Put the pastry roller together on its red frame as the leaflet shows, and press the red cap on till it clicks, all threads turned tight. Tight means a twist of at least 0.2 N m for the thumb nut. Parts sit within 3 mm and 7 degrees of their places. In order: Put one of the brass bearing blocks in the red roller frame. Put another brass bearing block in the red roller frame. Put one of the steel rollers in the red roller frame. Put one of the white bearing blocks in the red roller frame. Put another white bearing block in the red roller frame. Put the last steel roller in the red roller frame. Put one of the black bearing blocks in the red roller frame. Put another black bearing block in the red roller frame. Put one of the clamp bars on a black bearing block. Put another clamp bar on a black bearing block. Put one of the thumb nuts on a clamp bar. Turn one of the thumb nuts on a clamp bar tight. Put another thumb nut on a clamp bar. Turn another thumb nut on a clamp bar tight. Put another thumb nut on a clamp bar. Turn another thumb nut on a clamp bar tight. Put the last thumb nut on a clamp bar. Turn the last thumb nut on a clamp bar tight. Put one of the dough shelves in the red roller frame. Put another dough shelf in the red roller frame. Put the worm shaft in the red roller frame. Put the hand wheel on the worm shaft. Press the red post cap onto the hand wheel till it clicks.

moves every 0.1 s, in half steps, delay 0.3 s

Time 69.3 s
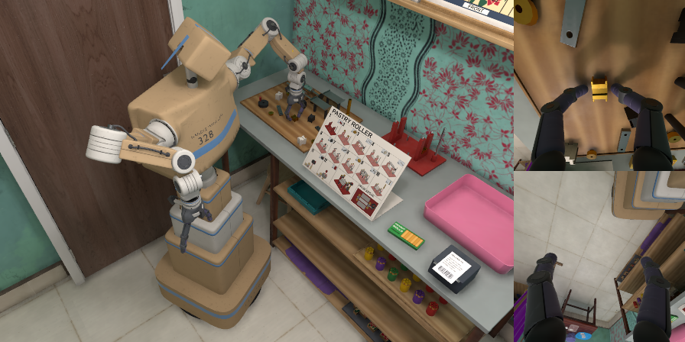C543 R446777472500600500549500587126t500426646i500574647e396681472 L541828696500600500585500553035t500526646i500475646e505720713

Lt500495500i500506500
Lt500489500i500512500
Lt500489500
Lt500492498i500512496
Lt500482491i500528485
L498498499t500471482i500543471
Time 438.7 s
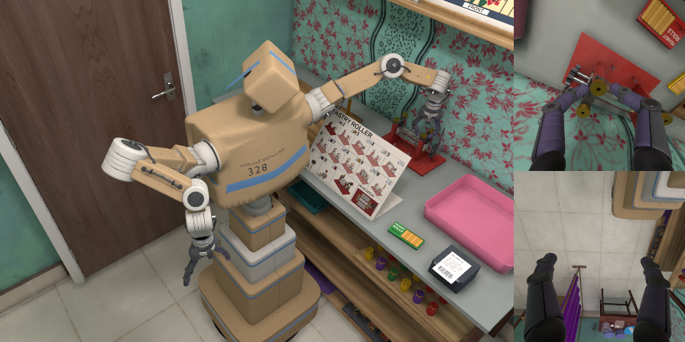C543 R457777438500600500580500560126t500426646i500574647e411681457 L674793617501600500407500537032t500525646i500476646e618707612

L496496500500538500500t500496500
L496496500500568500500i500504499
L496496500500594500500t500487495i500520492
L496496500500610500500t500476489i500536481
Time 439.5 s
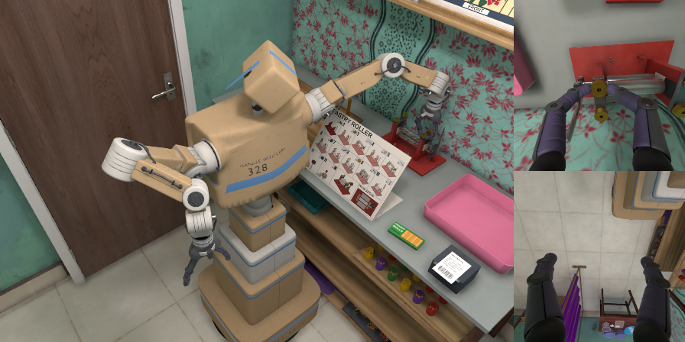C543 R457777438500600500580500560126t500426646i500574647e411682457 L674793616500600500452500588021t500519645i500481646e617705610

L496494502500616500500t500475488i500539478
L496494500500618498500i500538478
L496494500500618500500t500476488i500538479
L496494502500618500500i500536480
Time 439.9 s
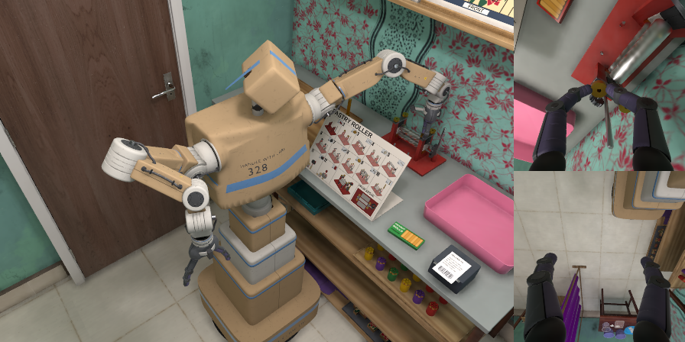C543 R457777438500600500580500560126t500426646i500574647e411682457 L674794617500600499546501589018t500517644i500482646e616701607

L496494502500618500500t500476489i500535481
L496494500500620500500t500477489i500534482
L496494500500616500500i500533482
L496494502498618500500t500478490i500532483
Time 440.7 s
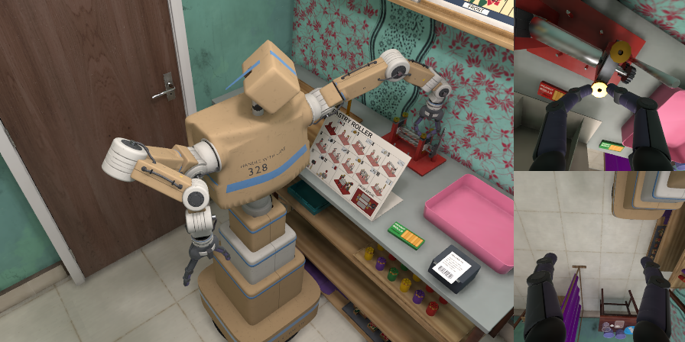C543 R457777438500600500580500560126t500426646i500574647e411682457 L674794616499600500579501439019t500518645i500483646e618700601

L496494502498616500500i500530485e511522487
L496494502500618500500
L496496502500618500500
L496496502500616500500
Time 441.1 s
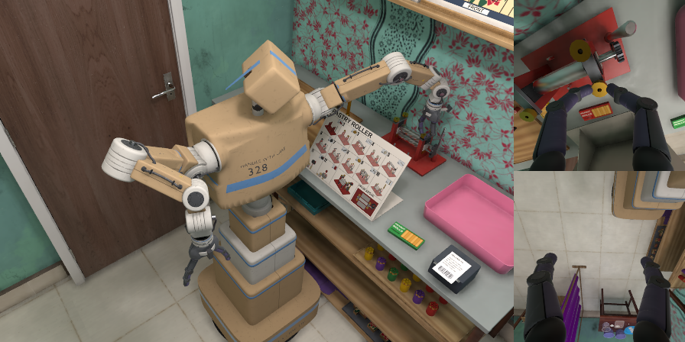C543 R457777438500600500580500560126t500426646i500574647e411681457 L674794616499600500503500400019t500518645i500483646e620703597

L496496502500618500500
L496496502500616500500
L496496502500618500500
L496496502500614500500
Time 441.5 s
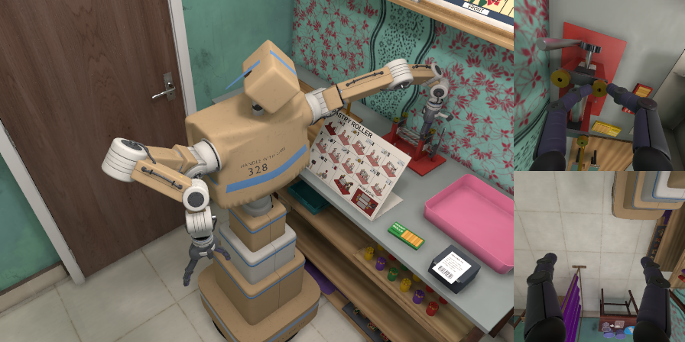C543 R457777438500600500580500560126t500426646i500574647e411681457 L674794616500600501433501426019t500518645i500483646e621707596

L496496502500604502500e503518510
L496496502500584502500
L496494502498548500500e500502506
hold
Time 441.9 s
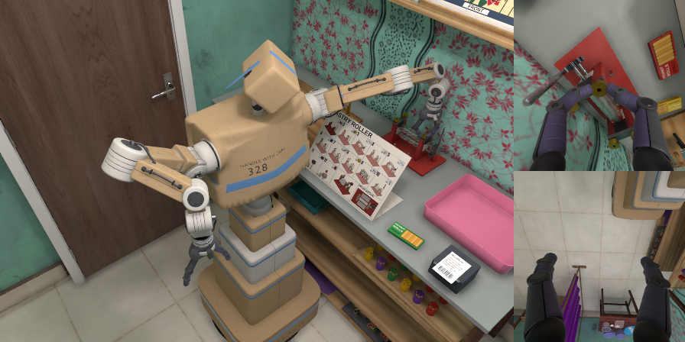C543 R457777438500600500580500560126t500426646i500574647e411681457 L674794616501600501401501513019t500518645i500482646e623712595

L496494502500502500500
hold
hold
L496496502500496500500t500485494i500524490
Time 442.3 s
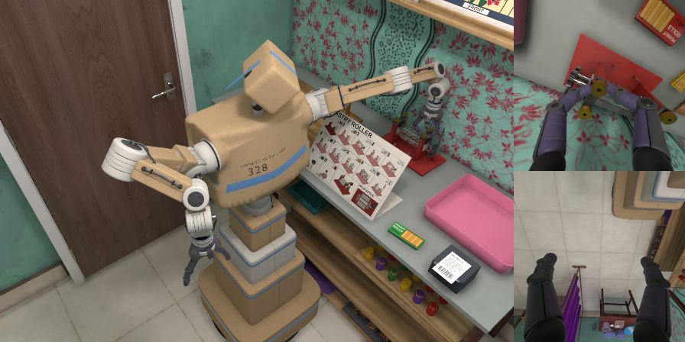C543 R457777438500600500580500560126t500426646i500574647e411681457 L674794616501600500409501542019t500518645i500482646e623712596

L496496502500490500500t500495498i500509497
L496494502500462500500t500501500i500499500
L496496502500432498500t500503500i500497500
L498496502500406498500t500503500i500497500
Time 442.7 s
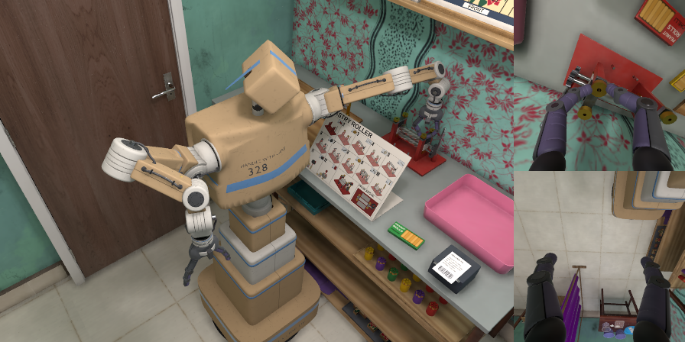C543 R457777438500600500580500560126t500426646i500574647e411681457 L674794616500600500409500541019t500518645i500482646e623712596

L498496500500392500500
L498496500500386500500
L498496500500388500500i500499500
L496496500502386500500t500502501i500499500
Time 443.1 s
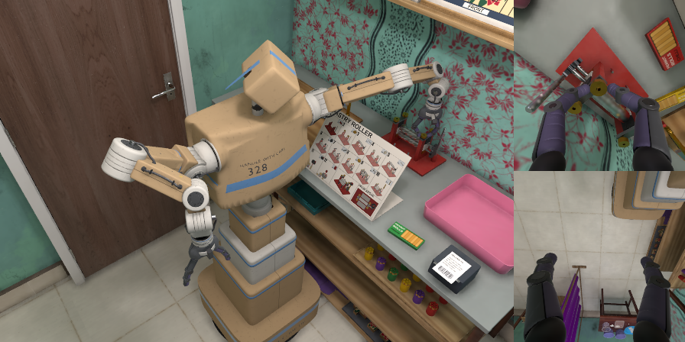C543 R457777438500600500580500560126t500426646i500574647e411681457 L674794617501600500400501498026t500521645i500478647e622709596

L496496500502386500500i500499500
L498496500502384498500
L498496500500386498500t500501500i500499500
L498496500500386498500
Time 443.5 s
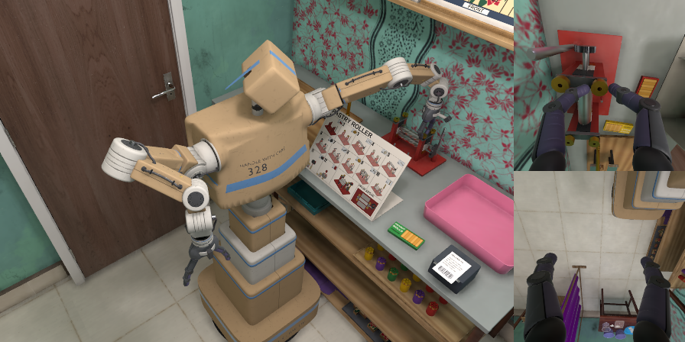C543 R457777438500600500580500560126t500426646i500574647e411681457 L674794617499600501444500417029t500523646i500477647e620704597

L496498502500384500500t500501500
L496496500502388500500
L498496500502386500500
L498496500500386500500
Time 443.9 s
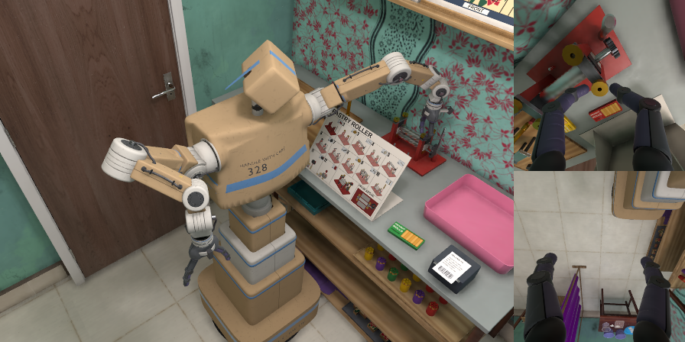C543 R457777438500600500580500560126t500426646i500574647e411681457 L674793616500600500516500401031t500524646i500476647e619701599

L498496502500384498500
L496496502502388500500
L496496500502388500500
L498496500500388500500
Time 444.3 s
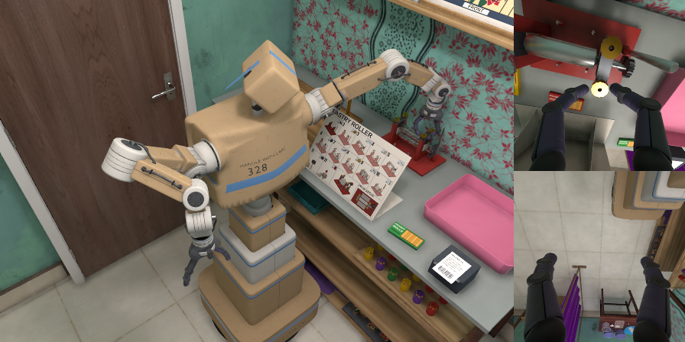C543 R457777438500600500580500560126t500426646i500574647e411681457 L674794616499600499590500457032t500524646i500476647e617700604

L498496500500384500500
L498496500500386500500
L496498502502388500500
L496496500502384500500
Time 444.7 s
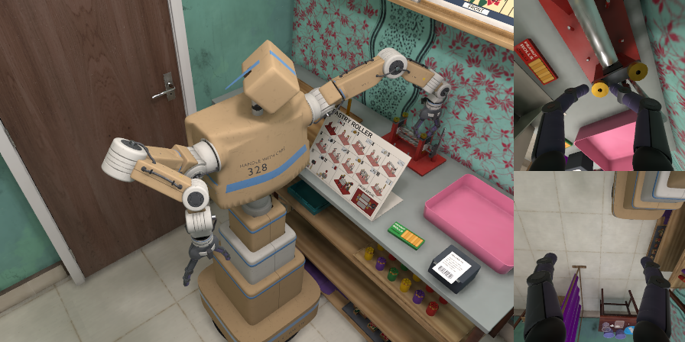C543 R457777438500600500580500560126t500426646i500574647e411681457 L674794616500600499592501540032t500524646i500476647e616701607

L496496500500388500500
L496496500500402500500
L498496502500418500500
L496498502500452500500
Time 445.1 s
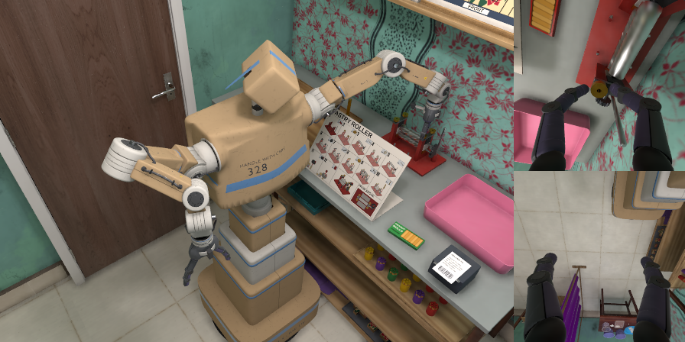C543 R457777438500600500580500560126t500426646i500574647e411681457 L674794616500600500540500592032t500524646i500476647e617703609

hold
hold
hold
L498496500500502500500t500495500i500505500
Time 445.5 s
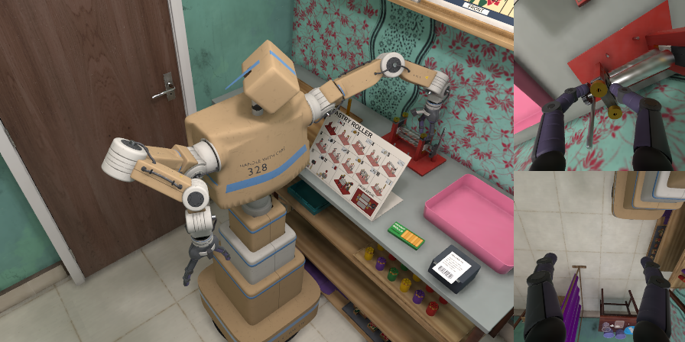C543 R457777438500600500580500560126t500426646i500574647e411681457 L674794617501600500482500598032t500524646i500476647e617705611

L498496500500510500500
L496496500500536500500t500495500i500505500
L496496502500566500500t500497499i500506498
L498496502500592500500t500485494i500523490
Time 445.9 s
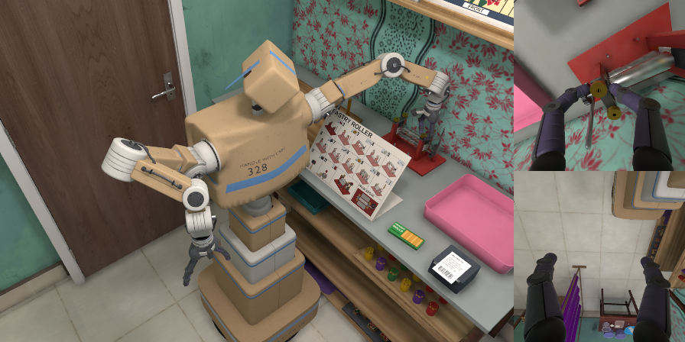C543 R457777438500600500580500560126t500426646i500574647e411681457 L674794616500600500485500599025t500521646i500479647e617705611

L496496500500606500500t500475488i500537480
L496496500500612500500t500474487i500538479
L496496502500612500500
L496494502498614500500t500475488i500535481
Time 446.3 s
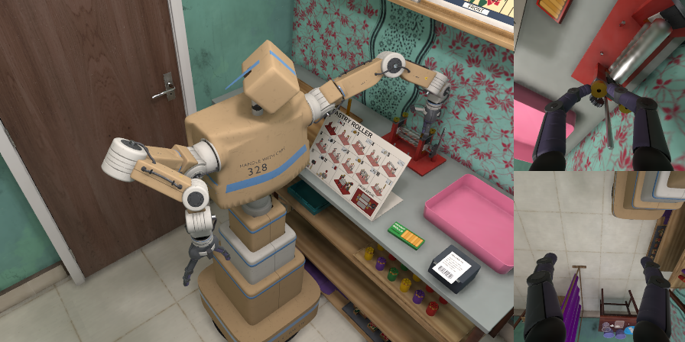C543 R457777438500600500580500560126t500426646i500574647e411681457 L674794616500600500537500593020t500518645i500482646e617704610

L496494500498612500500t500477489i500533482
L496496500500614498500i500532483
L496494500500614498500t500478490i500532484
L496494500500612500500i500531484
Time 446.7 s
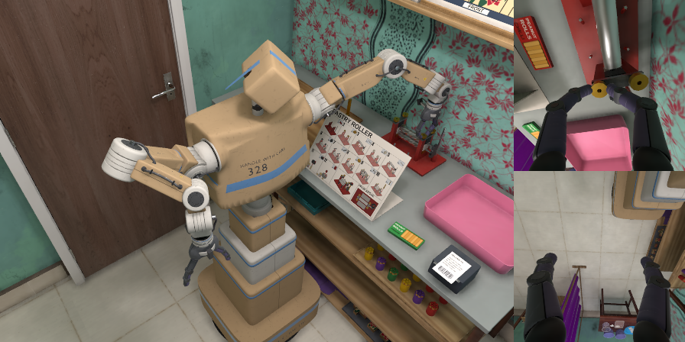C543 R457777438500600500580500560126t500426646i500574647e411681457 L674794616499600499594501535019t500518645i500483646e617701607

L496496502500614500500
L496494502500614500500
L496494502500614500500t500479490i500530485
L496496502498614500500
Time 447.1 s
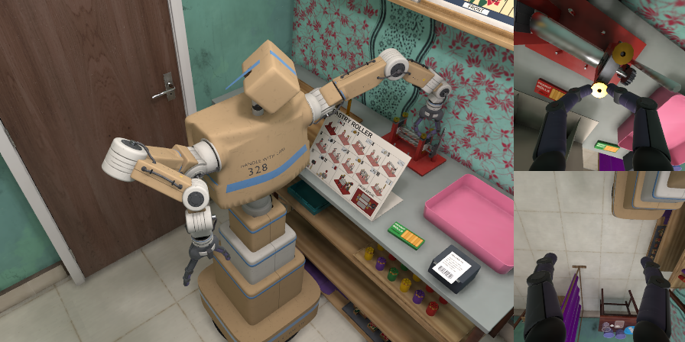C543 R457777438500600500580500560126t500426646i500574647e411681457 L674794616499600500583501444019t500518645i500483646e617700602

L496496502498612500500t500479491
L494494502500614500500
L494496502500614500500
L496496502500614500500
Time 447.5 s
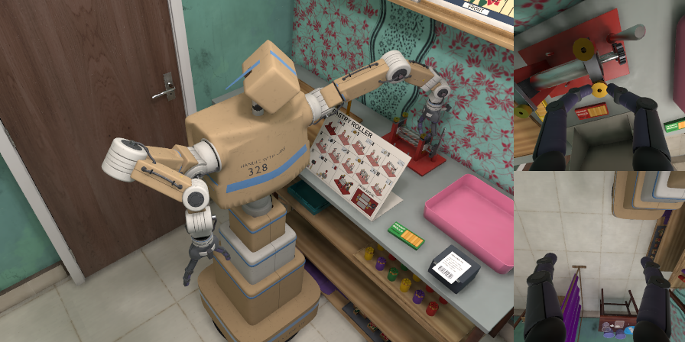C543 R457777438500600500580500560126t500426646i500574647e411682457 L674794616499600500513500401019t500518645i500483646e618701599

L496496502500612500500i500529486e513528489
L496496502500614500500
L496496502500614500500t500480492i500528487
L496496502498614500500t500481492i500528487
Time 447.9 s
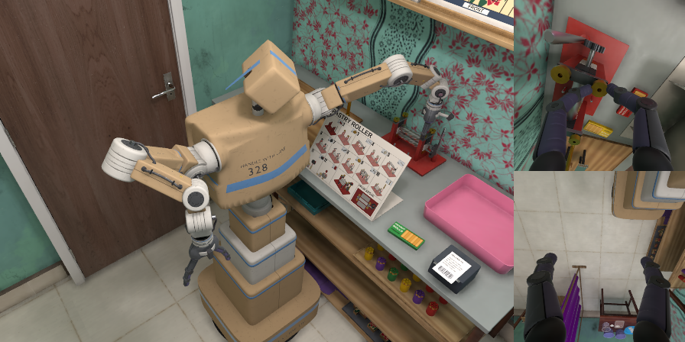C543 R457777438500600500580500560126t500426646i500574647e411681457 L674794616500600501434501425019t500518645i500483646e620704596

L496496502500610500500t500482492i500527487
L496496502500598500500t500484493i500525489
L496496502500580500500t500485494i500523490
L496496502500548500500t500486494
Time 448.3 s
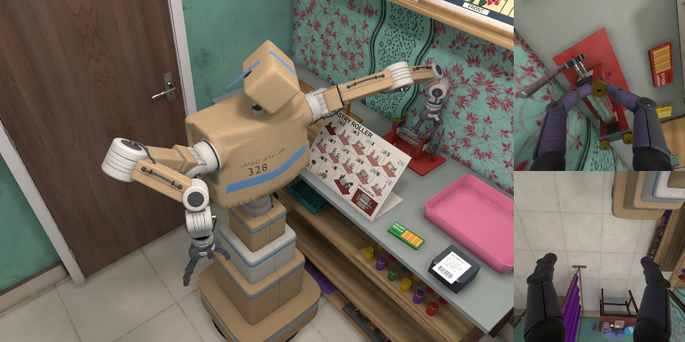C543 R457777438500600500580500560126t500426646i500574647e411681457 L674794616501600500401501489019t500517645i500482646e622708595

Li500522491
Li500521491
hold
Lt500490496i500516494
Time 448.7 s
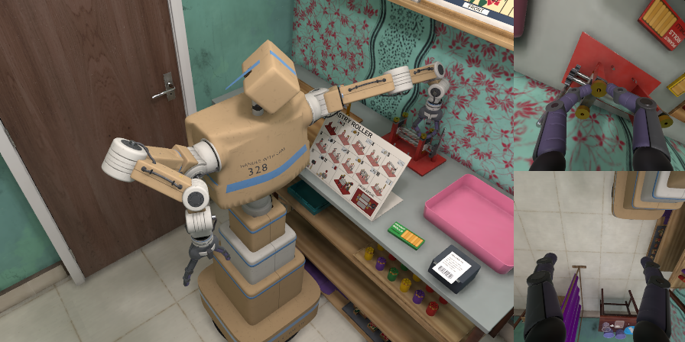C543 R457777438500600500580500560126t500426646i500574647e411681457 L674794616501600501407501537019t500517645i500482646e623712595

L498496502500498500500t500497499i500506498
L498496502500490500500t500501500i500499500
L496496502500464500500t500503500i500497500
L496496500500432500500t500504500i500496500
L498496500500406500500
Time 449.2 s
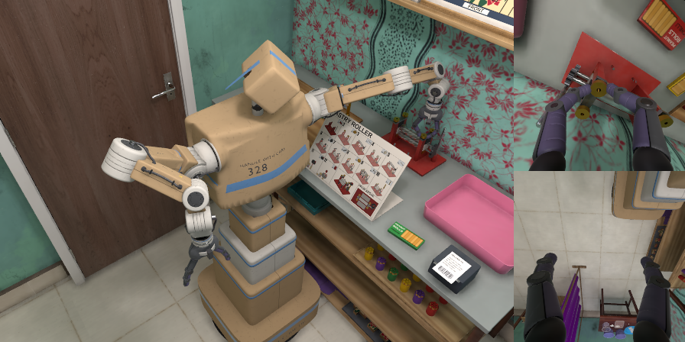C543 R457777438500600500580500560126t500426646i500574647e411681457 L674794616501600501407500536021t500518646i500481646e623712596

L498496500500392500500
L496496500500388498500t500501500
L496496500500386498500t500501500
L498494500500386500500t500502500
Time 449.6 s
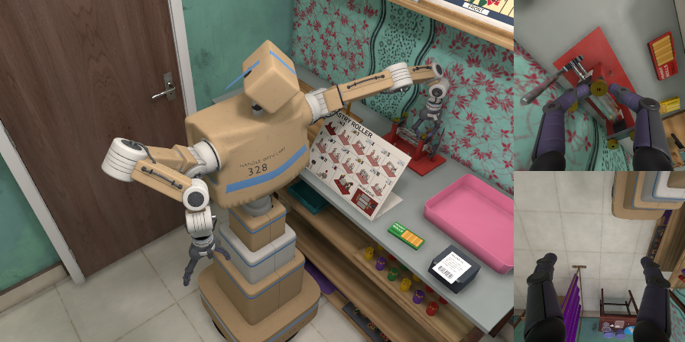C543 R457777438500600500580500560126t500426646i500574647e411681457 L674794617500600501404500472029t500523646i500477647e622708596

L498496500500386500500
L498496500502386500500
L496496500502386500500
L498496500502384498500
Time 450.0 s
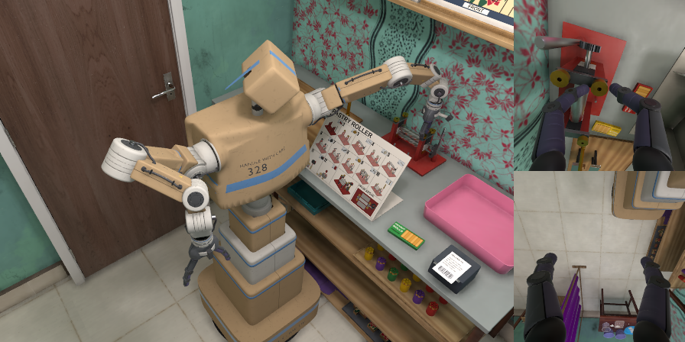C543 R457777438500600500580500560126t500426646i500574647e411681457 L674794617499600500450500413031t500524646i500477647e620705597

L496496502500384498500
L498494502500388498500
L498496500502386500500
L498496500502386500500
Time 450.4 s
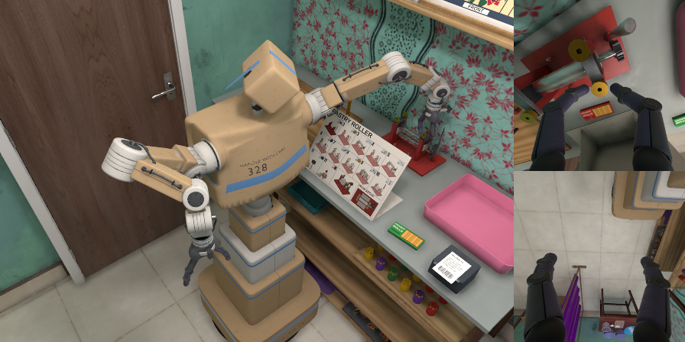C543 R457777438500600500580500560126t500426646i500574647e411681457 L674794616499600500543500410032t500525646i500477647e618701600

L496496502500388500500
L496496502500384500500
L498496500500386500500
L498496500502388500500
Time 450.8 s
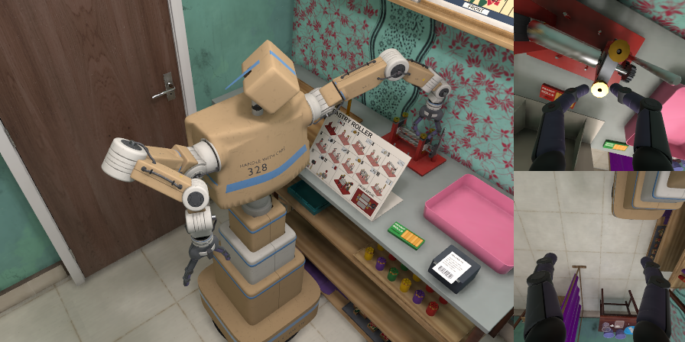C543 R457777438500600500580500560126t500426646i500574647e411681457 L674794617499600499596500473032t500525646i500477647e617700604

L498496500502386500500
L496496500500384500500
L496496502500386500500
L496496502500386500500
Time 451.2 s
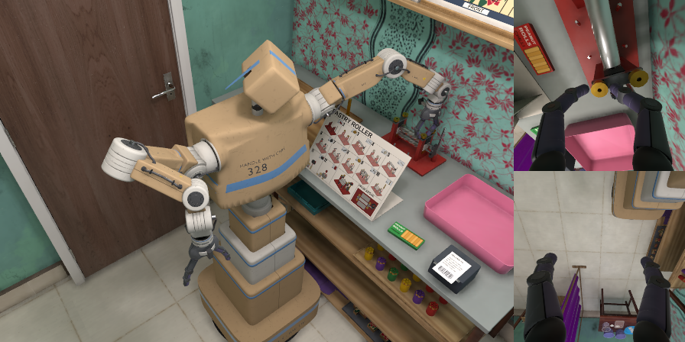C543 R457777438500600500580500560126t500426646i500574647e411681457 L674794616500600499583500556032t500525646i500477647e617701607

L496496500500388500500
L496496500500400500500
L498496500500418500500
L498496502500452502500
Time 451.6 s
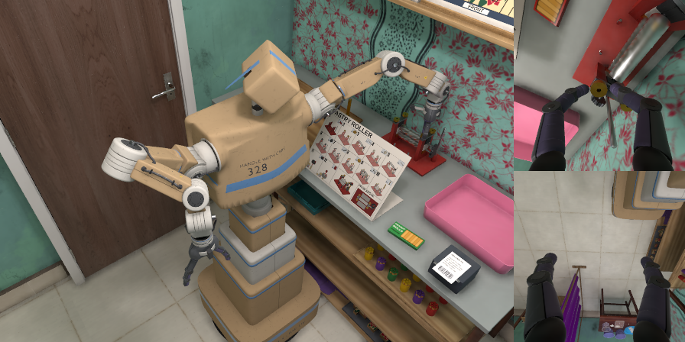C543 R457777438500600500580500560126t500426646i500574647e411681457 L674794616501600499513501599032t500525646i500477647e617704611

L496496502
hold
hold
L496496500502502498500t500496500i500505500
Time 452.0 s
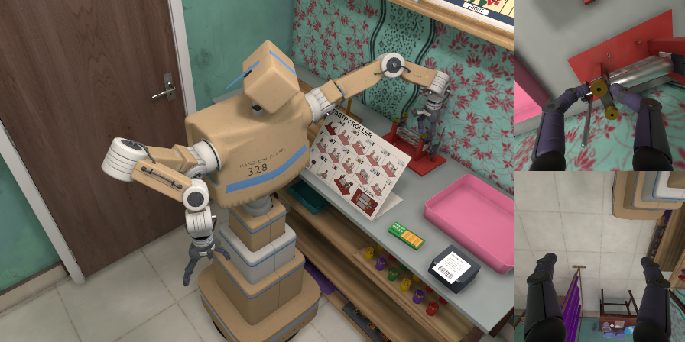C543 R457777438500600500580500560126t500426646i500574647e411681457 L674793616500600499473501596032t500525646i500477647e617706611

L496496500502510498500
L496496500500538500500t500496500i500505500
L498496502500568500500t500501500i500501500
L498496502500592500500t500493497i500513495
L496496502500606500500t500481492i500530486
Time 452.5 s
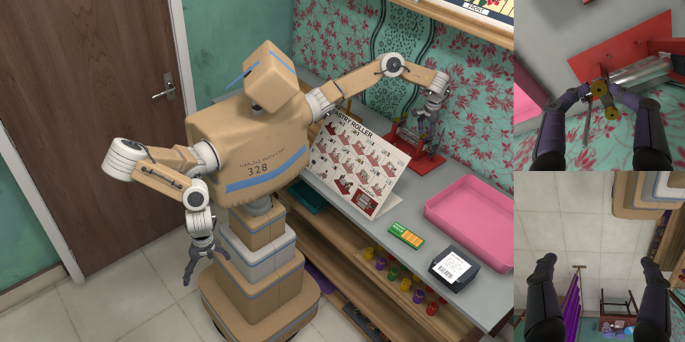C543 R457777438500600500580500560126t500426646i500574647e411681457 L674794616501600500480500598025t500521646i500480647e617705611

L496496502500614500500t500471485i500543473
L498496502500616500500t500469483i500545470
L496496500500616500500i500544471
L496496500500616500500t500471485i500543473
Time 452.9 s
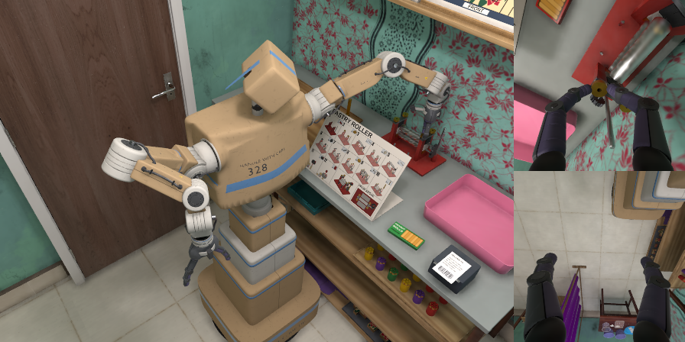C543 R457777438500600500580500560126t500426646i500574647e411681457 L674794616500600500548500588019t500518644i500482646e617702609

L496496500498614500500t500472485i500542473
L496496502498616500500t500472486i500541475
L496496502500614500500t500473486i500540475
L496496500500614498500i500540476
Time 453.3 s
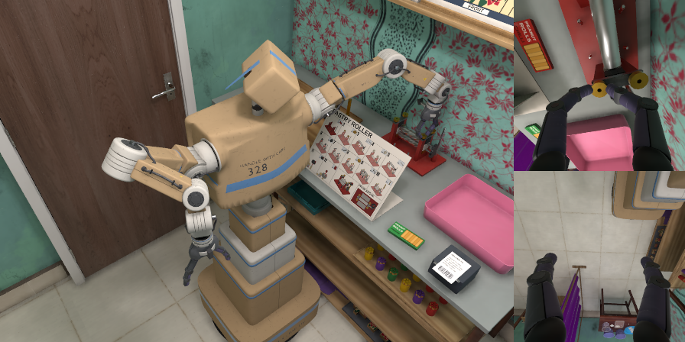C543 R457777438500600500580500560126t500426646i500574647e411681457 L674794616499600500598501520018t500518644i500483645e617701606

L496496500500616500500t500473487i500539477
L496496502500614500500
L496496502498616500500
L494496502498614500500
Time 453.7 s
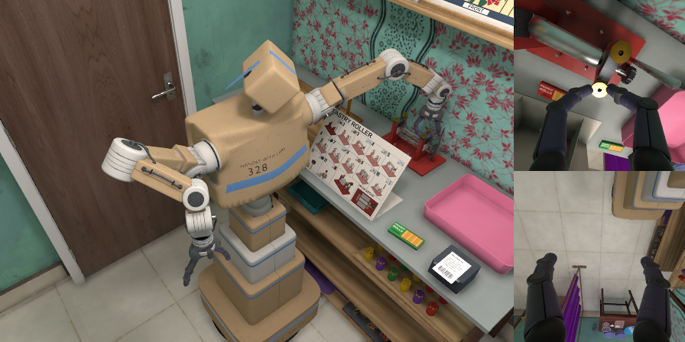C543 R457777438500600500580500560126t500426646i500574647e411681457 L674794616499600500580501440018t500518644i500483645e618700602

L496496502500616500500t500474487i500537478
L496496500500614500500t500475488i500537479e511520483
L494496502500614500500i500536479
L494496502500614500500
